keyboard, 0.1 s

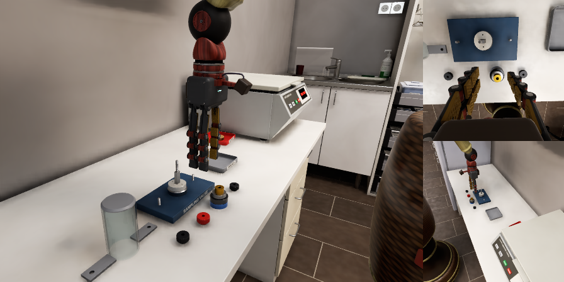R -6 238 560, -1 100 1, 49 0 87, 56. Base. Camera 1112, 1 34 94, 100 -2 0

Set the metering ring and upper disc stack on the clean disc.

> d8 f14 s3
